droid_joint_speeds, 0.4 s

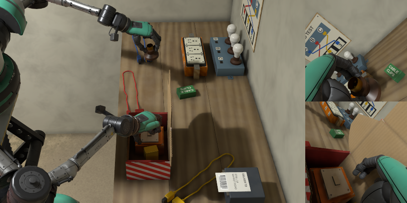R joints 63 43 -77 102 52 -35 21, 528 -10 116, 16 21 -97, 68 68 26, 66, tips 15 7 125, 24 87 125, 6 89 125, -10 40 66, -22 39 59. L joints 45 78 -47 116 36 -53 48, 545 358 212, 29 14 -95, -96 1 -29, 26, tips 14 -27 125, 24 -70 125, 7 -66 125, -10 -43 56, -22 -42 51. Torso joints 321. Base. Camera 520 -1039 1155, 2 75 -66, 100 -3 0

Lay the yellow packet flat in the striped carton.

[-0.29, -0.02, 0.27, 0.19, -0.77, -0.45, 1.00, 0.37, 0.000, 0.002, 0.000, 0.000, 0.000, 0.000, 0.003, -0.006, 0.000, 0.000, 0.002, -0.001, 0.000, -0.001, 0.000, 0.00, 0.00, 0.00, 0.00, 0.00, 0.00, 0.00, 0.88, 0.000, 0.000, 0.000, 0.000, 0.000, 0.000, 0.000, 0.000, 0.000, 0.000, 0.000, 0.000, 0.000, 0.000, 0.000, 0.000, 0.000, 0.000, 0.000]
